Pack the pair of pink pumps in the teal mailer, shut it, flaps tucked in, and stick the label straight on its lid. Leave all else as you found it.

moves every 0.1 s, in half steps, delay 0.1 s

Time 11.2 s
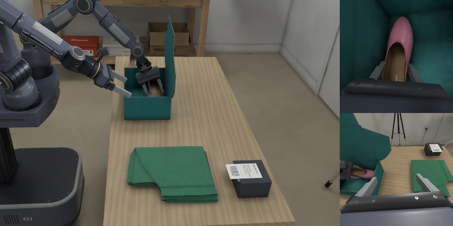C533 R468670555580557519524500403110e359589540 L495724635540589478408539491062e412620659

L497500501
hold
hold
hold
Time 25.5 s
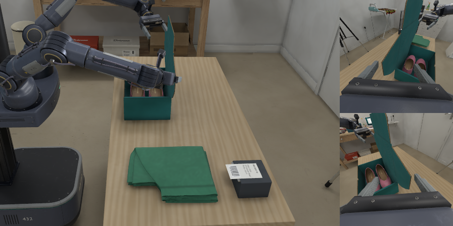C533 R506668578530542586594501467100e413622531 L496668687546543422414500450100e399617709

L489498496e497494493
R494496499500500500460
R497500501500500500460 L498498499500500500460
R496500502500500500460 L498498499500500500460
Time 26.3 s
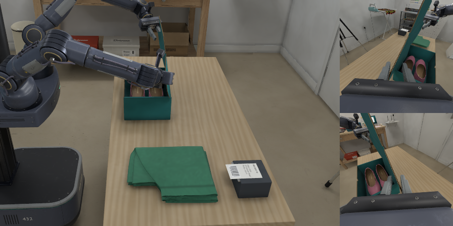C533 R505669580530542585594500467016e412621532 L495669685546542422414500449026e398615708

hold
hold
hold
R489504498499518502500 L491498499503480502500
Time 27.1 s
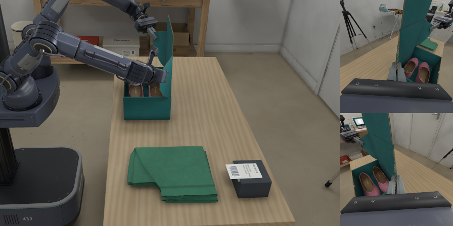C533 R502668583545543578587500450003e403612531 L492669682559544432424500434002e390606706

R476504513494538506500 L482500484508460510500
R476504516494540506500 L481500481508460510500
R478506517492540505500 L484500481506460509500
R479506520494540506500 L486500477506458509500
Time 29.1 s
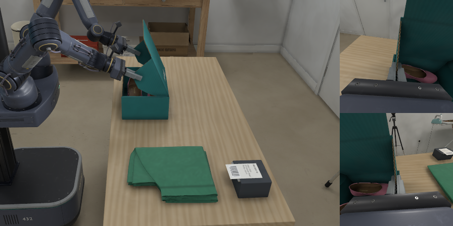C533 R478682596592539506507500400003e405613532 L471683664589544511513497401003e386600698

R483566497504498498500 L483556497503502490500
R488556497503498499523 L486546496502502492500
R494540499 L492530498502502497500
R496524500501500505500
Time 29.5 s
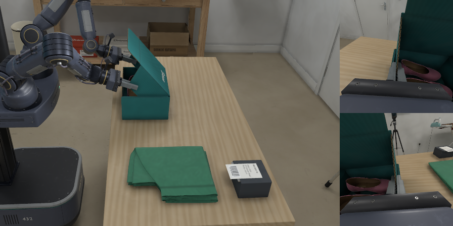C533 R474692596594532507507502400003e414624532 L467694664593534511513497401003e398609699

hold
L498502499
hold
hold
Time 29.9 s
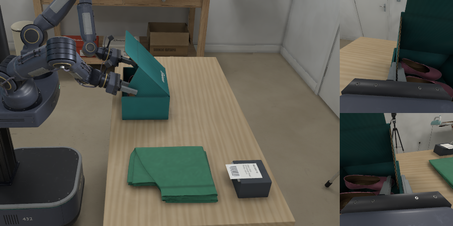C533 R474696596594534507507502400026e415626532 L467695664594533511512497401002e399610699

hold
hold
R457484498
R419466495500498500503
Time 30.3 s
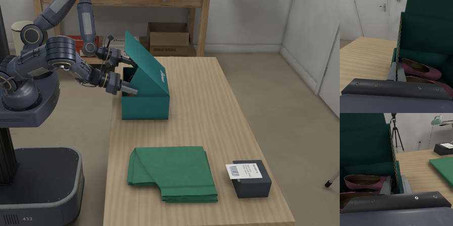C533 R473695596594534507507502400026e415625531 L467695664594533511512497401002e399610699

R417458499491494504500
R437460504480490509504
R456462511472486511500e436428513
R465462512468484514506e426430514
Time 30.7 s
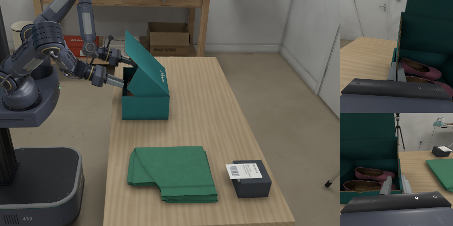C533 R458687596592539509513493401028e406614532 L467695663594533510512497401002e399610699

R469460512467484515500
R469458512468484514503
R471460513468482514500
R476458513468482514500
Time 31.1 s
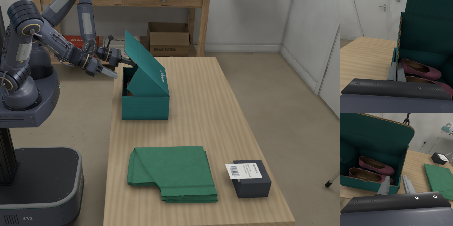C533 R451679598586550509526472407035e389599536 L467695663594533510512497401002e399610699

R480452514469482512500
R484446516469482509506
R488438521470480507500
R493432524469478505500
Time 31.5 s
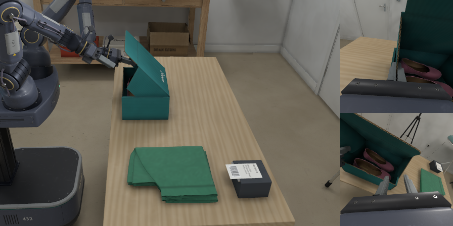C533 R447668601581558508540455420041e371591539 L467695663594533510512497401002e399610699

R497426524468476502500
R502426524468476502506
R503426525470476503500
R504426524468476502503
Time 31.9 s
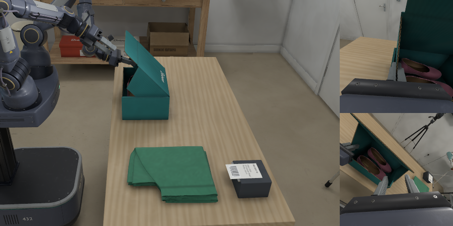C533 R447653607578561508553440440047e362589541 L467695663594533510512497401002e399610699

R509436524469476500500
R517448529469476500500
R538464537469476500500
R556478546471476499503
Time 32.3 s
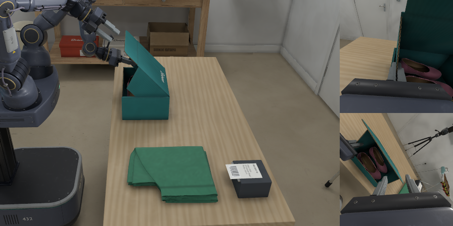C533 R451640613577564508562430465050e366589541 L467695663594533510512497401002e399610699

R574498552469476498500e627534523
R583512557470474496500
R587520557472474497500
R582518554473476495500
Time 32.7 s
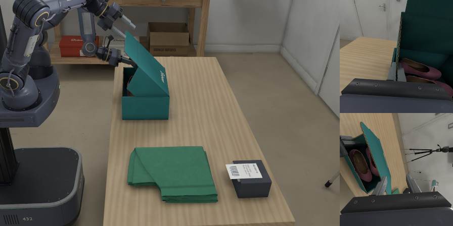C533 R467641624576565508565424493053e390596546 L467695663594533510512497401002e399610699

R550510533483486497500
R517502510494496499503
hold
R497498498501500498500
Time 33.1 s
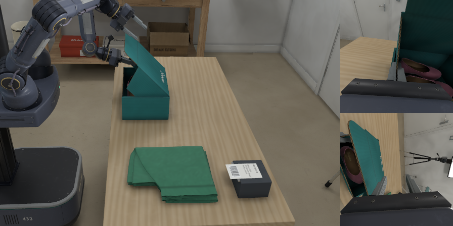C533 R476643630576565507564424507053e402601554 L467695663594533510512497401002e399610699

hold
hold
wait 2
R462528498501502510500
R429558497499502521500
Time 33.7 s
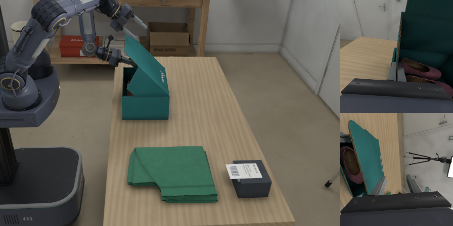C533 R476643630576564507564423506056e402601553 L467695663594533510512497401002e399610699

R437566497498502520500
R462562498499502518500
R482566499498500515500
R496570500499500513500e533524503
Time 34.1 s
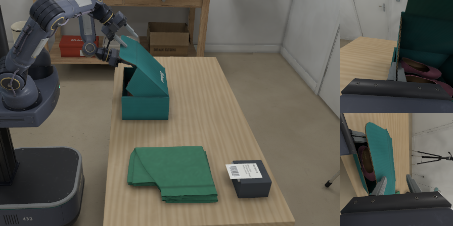C533 R465655630568573506573432506055e401600553 L467696663594533510511497401002e399611699

R512566500500500512500
R525562501500500512500
R534550502
R543540502
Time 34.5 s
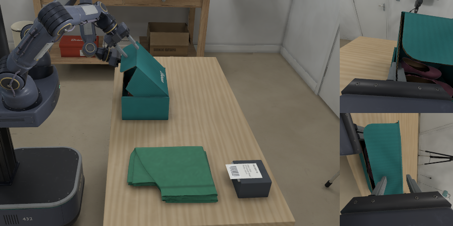C533 R467667630562579505578438506056e408605554 L467696663594533510511497401002e399611699

R550530502
R555518503
R557504502
R552494503
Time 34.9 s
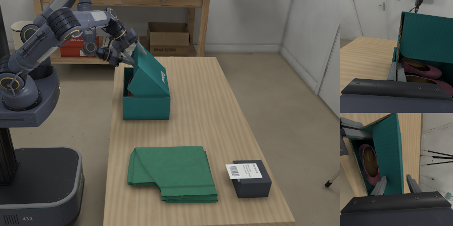C533 R476674631560580505580440507057e414610556 L468695664593534510512498401002e399610699

R536492503500500500500
R516494500501500503500
R489500498500500512500
R471508499498500522500 L495502497497502498524
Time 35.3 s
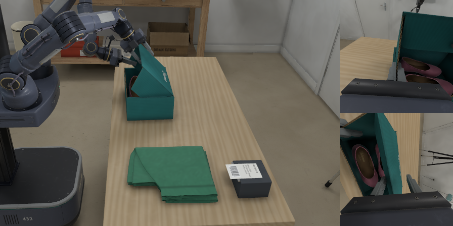C533 R483674631558581505581442507057e416613558 L468695664593535512513499401002e399610698

R463512496499500529500
R462514498498500531500
R473512498
R482512499500500500497 L491498499
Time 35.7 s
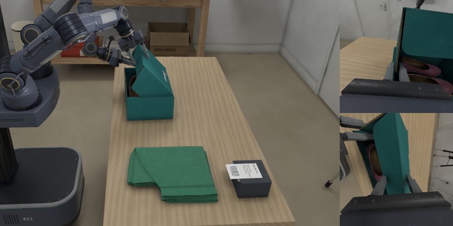C533 R476676631542591503591458508057e418615558 L467696664593534512513498401020e399610698

R482518499503500488500 L460486497
R479524499502500480500 L429472494
R478534498501502475500e491492492 L414464499499500502500
R475540499502502473500 L417466513500496504500
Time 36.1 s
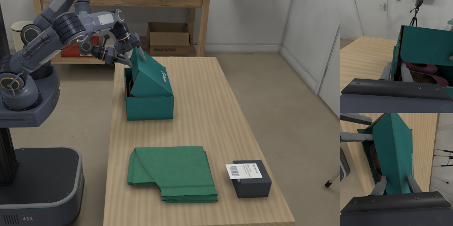C533 R472680630547588504588453507055e416613557 L460693663593534511512497401026e396607698

R475542499502500473500 L435470545499490509500
R478544498503500472500 L457472575499484513494
R481542500502500473500 L475476592497480517500
R481538500501500479507 L489482596497478517484
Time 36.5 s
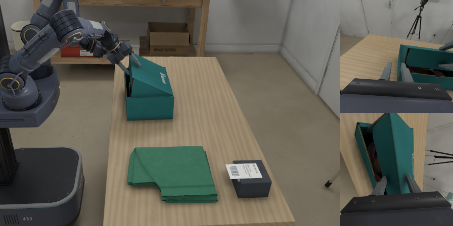C533 R468689630564577505577436506055e415611557 L446687671590540516519498402026e379597702

R472524500500500500500 L502490597497478517500
R460512497499500521500 L512496596497480517481
R461510495500500523500 L517496596497482517500
R467518497499500518500 L515496588498482515500
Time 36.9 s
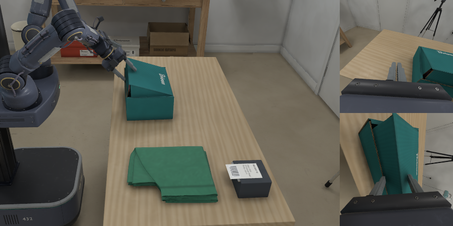C533 R462694630565576505575435506062e415612559 L446684692581551528534498406000e361592704

R478534498 L509496555498488511500
R485544498500500504500 L503498518
R492546498
R496542500
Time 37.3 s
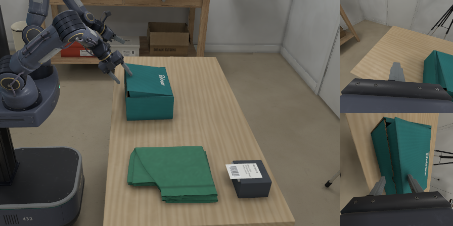C533 R457701629559581505580441507062e417613559 L448684704574558534541500409000e357591704

R498532499e520522505
R498520499
hold
R498496499
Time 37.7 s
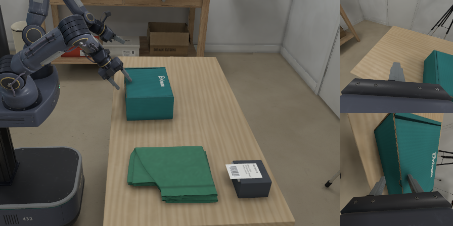C533 R457708629559581505581441507062e421617561 L448684704574558534541500409000e358591704

R498468499
R500436500
R498408499
R498400499
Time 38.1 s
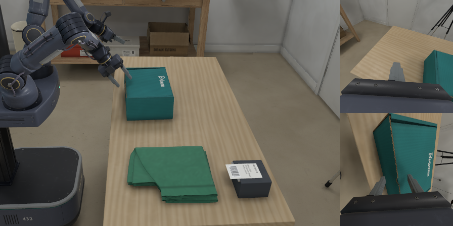C533 R457702629559581505581441507062e418614560 L448684704574558534541500409000e358591704

R498432499
hold
R500498500
hold
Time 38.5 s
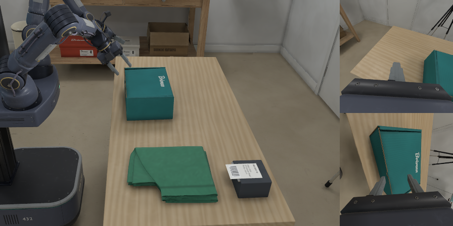C533 R457688629558581505581441507062e411607556 L448684704574558534541500409000e358591704

hold
hold
B502497500
B506488502
B513474504
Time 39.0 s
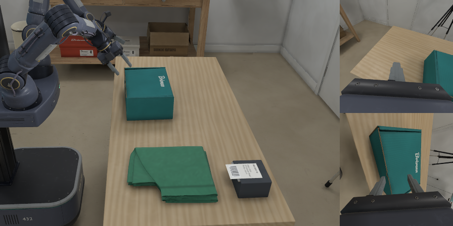C533 R457688629559581505581441507062e411607556 L448684704575558534541500409000e358591704

B519462505
B524452506
B526447507
B527445508
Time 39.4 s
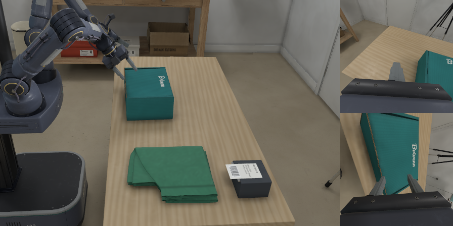C533 R466688617558581505581441508062e421607544 L456684692574558535543500410000e366591691

B526449507
B523454506
B518464505
B512477503
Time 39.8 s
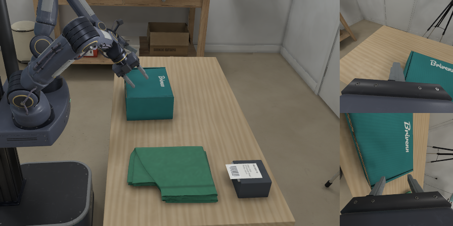C533 R479688599558581507580441509062e435607525 L468684673573558536545500410000e377591671

B505490501
hold
hold
hold
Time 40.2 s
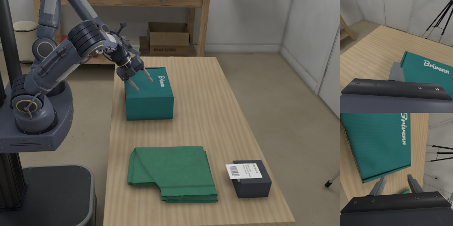C533 R482688594558581507580441510062e439607520 L471684669573558537545500411000e380591665

hold
hold
hold
hold
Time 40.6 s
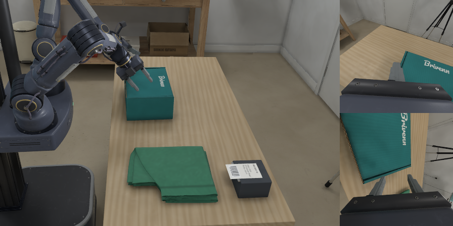C533 R482688594558581507580441510062e439607520 L471684669573558537545500411000e380591665

R524498461501500487495
R550496421502502473490
R562496402502502469500
R561496403504502470485e475498441
